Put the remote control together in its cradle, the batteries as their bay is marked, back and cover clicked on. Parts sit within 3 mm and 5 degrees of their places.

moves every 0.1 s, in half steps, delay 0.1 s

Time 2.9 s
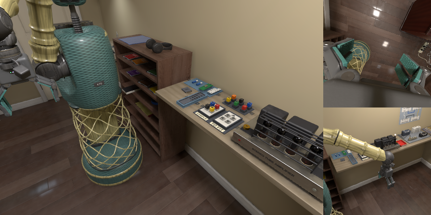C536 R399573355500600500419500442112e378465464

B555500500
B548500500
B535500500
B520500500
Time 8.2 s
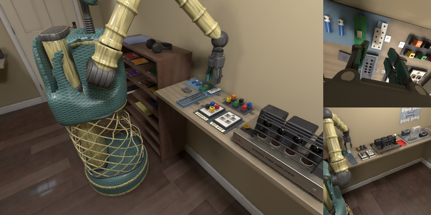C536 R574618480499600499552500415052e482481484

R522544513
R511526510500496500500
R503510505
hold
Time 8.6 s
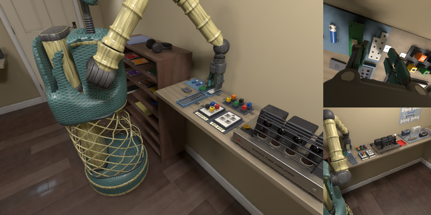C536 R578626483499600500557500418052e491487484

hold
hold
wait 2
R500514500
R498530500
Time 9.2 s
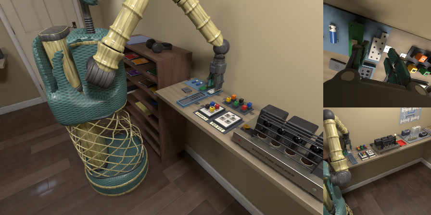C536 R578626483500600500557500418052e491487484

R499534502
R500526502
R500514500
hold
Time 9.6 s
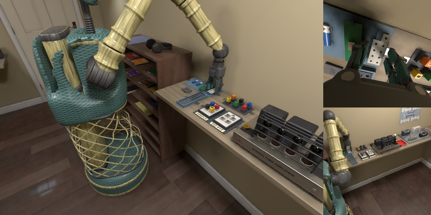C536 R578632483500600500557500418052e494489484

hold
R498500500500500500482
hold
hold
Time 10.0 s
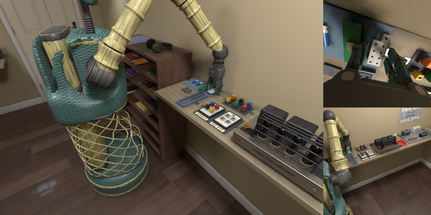C536 R578633483500600500557500418052e495489484

hold
hold
hold
R500484500
R498470500e481486505
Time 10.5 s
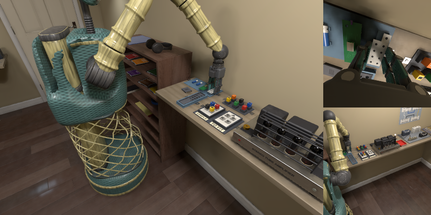C536 R578633483500600500557500418038e494489484

R488460495e472478503
R471460485e462472495
R440470466
R409480453
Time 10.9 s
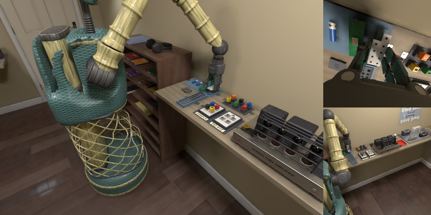C536 R575626482500600500556500417038e489485484

R398488448
R402498449
R419514457
R438524466e484488486
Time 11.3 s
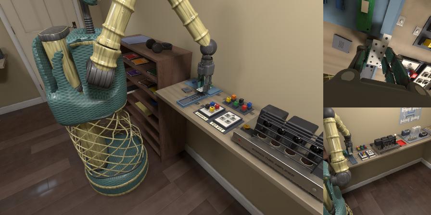C536 R556623471501600500557500418038e476475476

R460528481
R480524493
R493514498
R500504498
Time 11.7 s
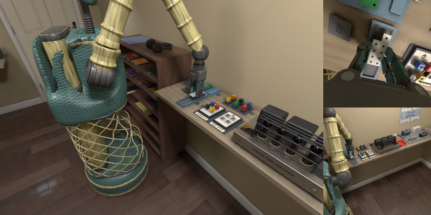C536 R546629466500600500557500418038e476474473

hold
hold
hold
hold
hold
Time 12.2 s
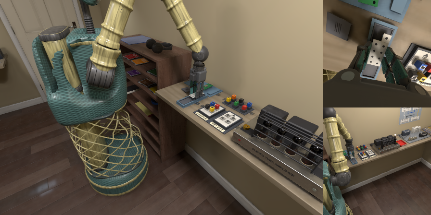C536 R546629466500600500557500418038e476475473

R500500502
hold
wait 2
R499506502
R499512504
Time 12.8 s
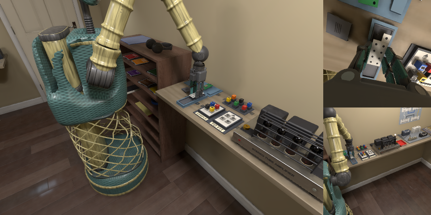C536 R546629466500600500557500418038e476475473

R499514504500502500500
R500510502
R500504500
hold
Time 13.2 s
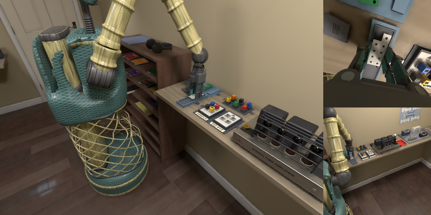C536 R546632466499600500556500417038e478476473

hold
R498500500500500500510
R498500500500500500508
R500500500
hold
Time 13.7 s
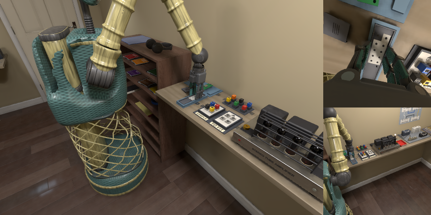C536 R546632466500600500556500417046e478476473

hold
hold
R500484500
R500470502
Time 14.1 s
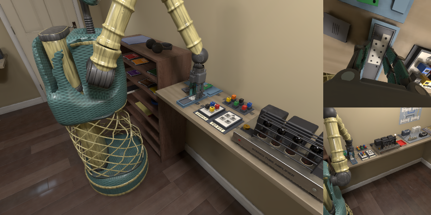C536 R546632466499600500556500417046e478476473

R507462513500498500500
R517464527500498500484
R543474553500496500500
R562484579500494500500
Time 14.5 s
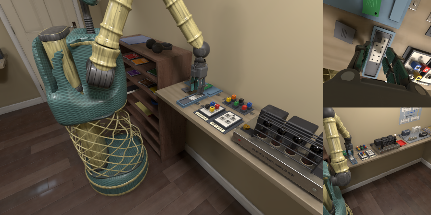C536 R551624472500600500557500418030e474474477

R569492590500494500500e527528555
R564498589500494500500e528530553
R557502576500494500500e529530540
R549506562501494498500e526528530
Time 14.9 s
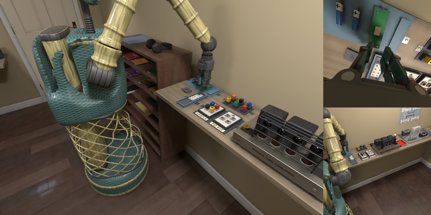C536 R563623489499600499560500420030e478479486

R534508543501496498500
R519506526
R507502511
hold
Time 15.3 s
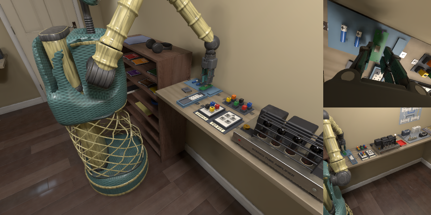C536 R569624497500600500562500422030e482484491

R500500500
hold
hold
hold
R500516500
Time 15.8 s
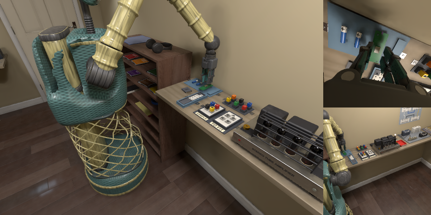C536 R569624497500600500562500422030e482484491

R500534500
R500538502
R500528500
R500514500
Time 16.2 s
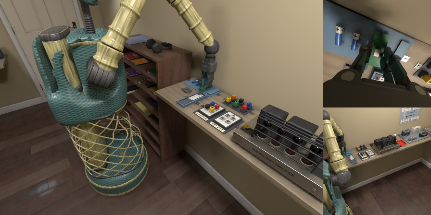C536 R569631497500600500562500422030e486486492

R500504500
hold
R500500500500500500483
hold
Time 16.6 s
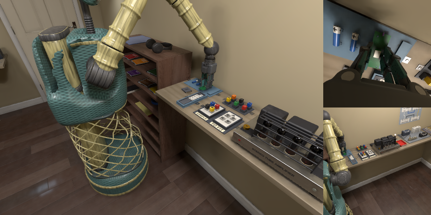C536 R569632497500600500562500422030e487487492

hold
hold
hold
R498500500500500500496
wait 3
R500484500
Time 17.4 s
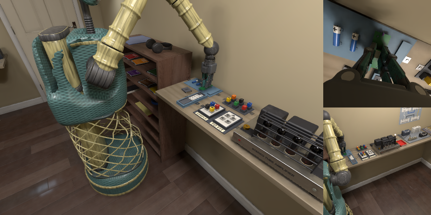C536 R569632497500600500562500422016e487487492

R500470498
R491462490
R479464476
R456474443500504502500
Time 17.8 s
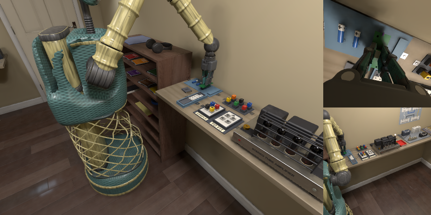C536 R568626496500600500562500422016e484484490

R434486414500506502500e462462456
R426494403500508500500
R429500409
R439512425498506500500
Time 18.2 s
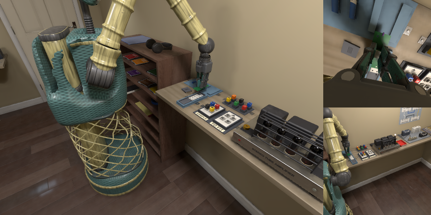C536 R553623476501600501559500419016e474475478

R454522440
R472524462499502502500
R485522481
R494514493
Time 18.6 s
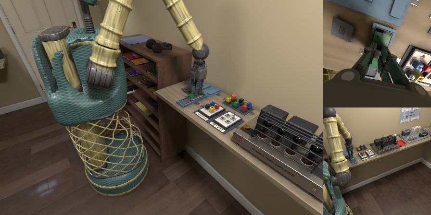C536 R547627467500600501557501418016e474474473

hold
hold
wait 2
R502504500500502500500
R502508500
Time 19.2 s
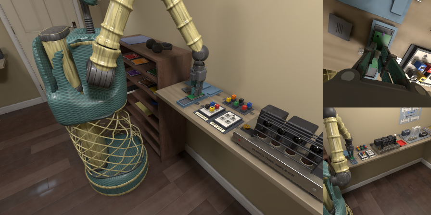C536 R546629466499600500557500418016e475474473

R502512500
R500512500
R498512500
R498510500
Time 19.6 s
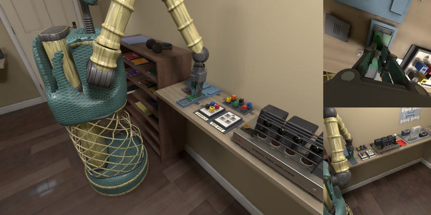C536 R547631466499600500556500417016e477475472

R498512500
hold
hold
R498504500
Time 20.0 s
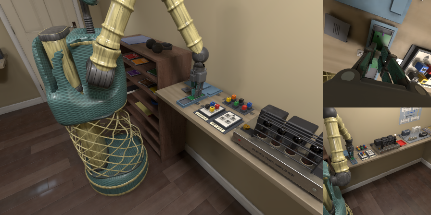C536 R547631466500600500556500417016e478475472

R499498502
R499496502
R499494502
R499496502500500498500
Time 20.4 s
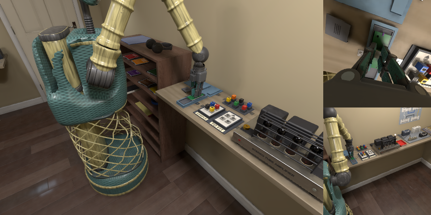C536 R546630466499600500556500417016e477475472

hold
hold
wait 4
R500504500
R500510500
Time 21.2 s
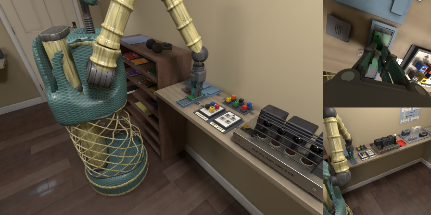C536 R546630467500600500556500417016e477475473

R500512500
R500510500
hold
hold
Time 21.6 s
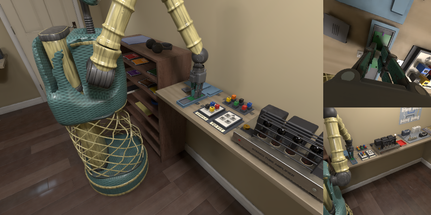C536 R546632467500600500556500417016e478476473

R498502500500500502510
R498502500500500502507
hold
hold
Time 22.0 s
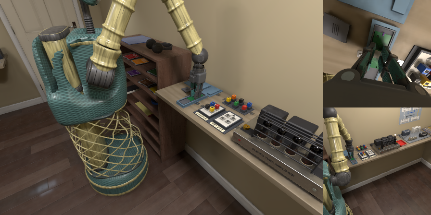C536 R546633467500600500556500417023e479476473

hold
hold
R500484500e487494507
R502470500
R509456494500494498500
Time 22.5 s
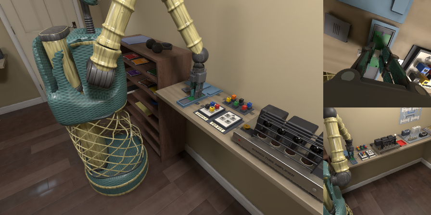C536 R546630466500600500556500417023e478475473

R522454482500488500539
R552454460500476500500
R576460441500464500500
R586464432500458500500
